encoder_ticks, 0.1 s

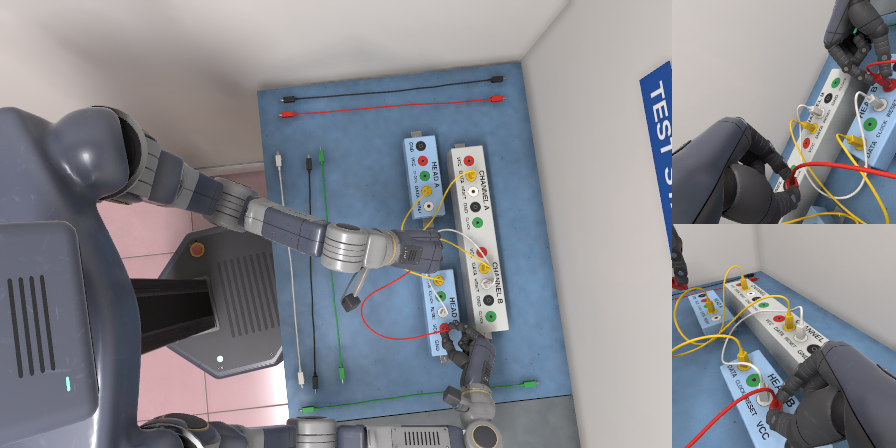R joints 27 40 -18 51 64 -86 -37, 555 -181 890, -31 53 -79, 84 55 4, 0, tips 17 37 124, 16 59 125, 6 45 63, -10 43 56, -22 42 51. L joints -25 25 -9 99 -15 -77 -4, 527 -4 988, 31 21 -93, -84 51 -17, 0, tips 15 -36 124, 16 -57 125, 7 -45 63, -10 -43 56, -22 -42 51. Torso joints 645. Base. Camera 349 -27 2012, 2 11 -99, 97 -23 0
2355,2506,1846,2623,2776,1075,1632,0,17,37,124,16,59,125,6,45,63,-10,43,56,-22,42,51,1762,2330,1942,3175,1873,1173,2001,0,15,-36,124,16,-57,125,7,-45,63,-10,-43,56,-22,-42,51,645,0,0,2048

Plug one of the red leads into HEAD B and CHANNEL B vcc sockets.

2354,2505,1845,2622,2774,1077,1631,0,18,50,120,18,45,120,6,45,63,-10,43,56,-21,41,52,1762,2331,1942,3174,1873,1173,2001,0,18,-49,119,18,-44,121,7,-45,63,-11,-42,57,-21,-41,51,645,0,0,2048
